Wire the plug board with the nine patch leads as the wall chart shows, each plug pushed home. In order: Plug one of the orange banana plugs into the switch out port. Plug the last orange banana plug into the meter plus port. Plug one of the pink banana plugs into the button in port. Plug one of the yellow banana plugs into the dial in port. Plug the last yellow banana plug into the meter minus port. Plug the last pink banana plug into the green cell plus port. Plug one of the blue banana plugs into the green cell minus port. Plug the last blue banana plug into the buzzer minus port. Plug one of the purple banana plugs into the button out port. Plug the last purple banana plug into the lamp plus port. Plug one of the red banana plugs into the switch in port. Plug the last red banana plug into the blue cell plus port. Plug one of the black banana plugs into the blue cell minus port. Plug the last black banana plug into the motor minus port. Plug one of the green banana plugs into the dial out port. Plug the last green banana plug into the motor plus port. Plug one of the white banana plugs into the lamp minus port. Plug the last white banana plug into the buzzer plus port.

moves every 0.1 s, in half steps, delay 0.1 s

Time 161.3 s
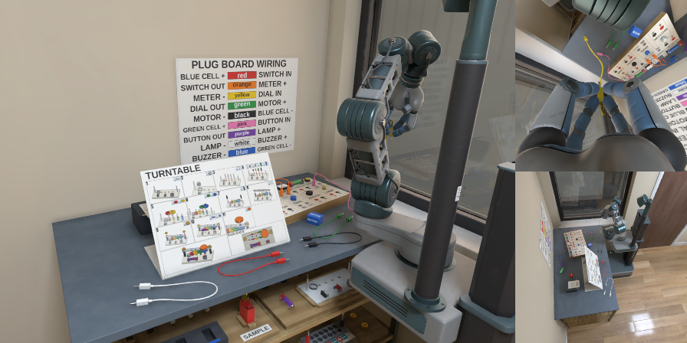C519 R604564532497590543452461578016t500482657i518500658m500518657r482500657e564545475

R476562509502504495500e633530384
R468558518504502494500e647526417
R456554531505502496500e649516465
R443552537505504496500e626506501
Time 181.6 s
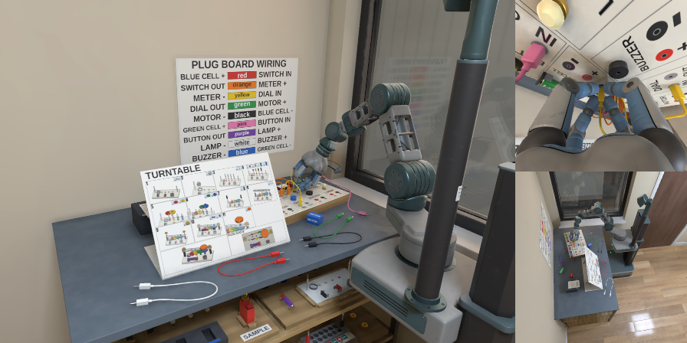C519 R544638603449586505437466430017t500482657i518500658m500518658r483500657e606542550

Rm500487494r512500494
Rm500496498r504500498
R500504500501498497500t500499500i501500500m500501500r499500500
R497502499504494492500t500496500i504500500m500503500r497500500
R494498500507484485500t500494500i506500500m500505500r496500500
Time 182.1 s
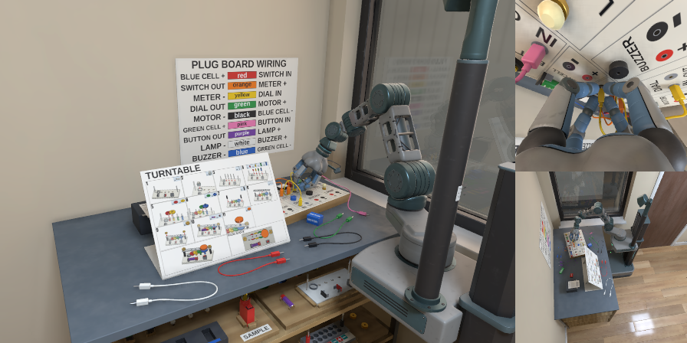C519 R545638603449586505437467430018t500482657i518500658m500519658r481500658e606542550

R489494500510474475500i506500500m500505499r495500499
R487492500513462466500t500497500r495500500
R485492499513452459500m500502500r497500500
R483494500509446454500
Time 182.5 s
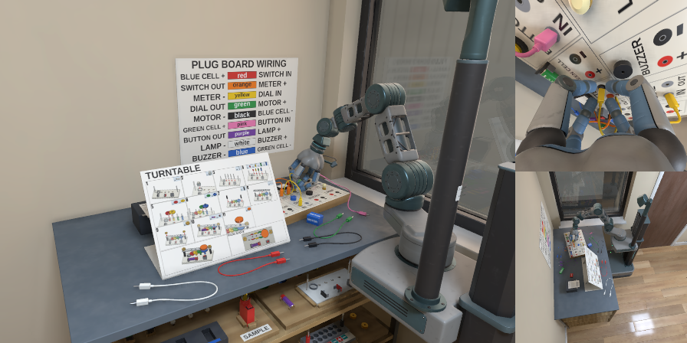C519 R544637603464593503447482417029t500476657i524500658m500524657r476500657e601543549

R484498502507446455500
R485500501504454463500r501500500
R489500498502464471500
R495500498500480483500
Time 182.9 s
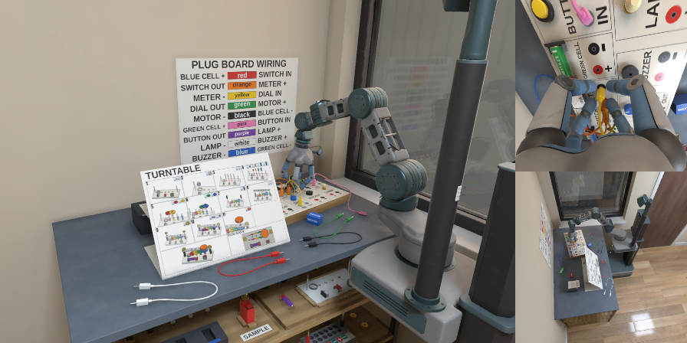C519 R541637603492600500478498403030t500476657i525500658m500525658r475500657e588547550

hold
hold
R501500502502500499500
hold
